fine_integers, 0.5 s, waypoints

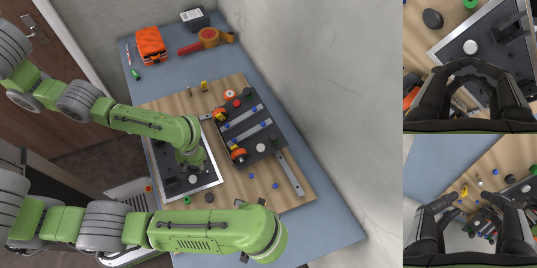R 537 -326 178, 21 23 -95, -74 67 0, 40, tips 18 -28 146, 18 28 146, -18 28 146, -18 -28 147. L 435 -88 81, 1 0 -100, -81 59 -1, 0, tips 19 6 144, 18 -4 144, -18 -4 144, -18 6 144. Base. Camera 409 -405 856, 11 48 -87, 93 -35 -8
53709,-32572,17751,-11600,26028,1823,3974,1839,-2805,14638,1842,2769,14621,-1842,2772,14621,-1842,-2784,14656,43529,-8756,8071,-14222,27909,-72,0,1879,578,14417,1842,-418,14449,-1842,-361,14441,-1842,629,14418,0,0,0

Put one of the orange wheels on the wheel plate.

53726,-32528,17732,-11605,26025,1795,3998,1839,-2817,14639,1842,2793,14627,-1842,2794,14627,-1842,-2784,14627,52077,1230,13969,-5894,30245,-325,7596,1878,4656,14645,1842,-4583,14707,-1842,-4569,14677,-1842,4516,14660,9,-10,1
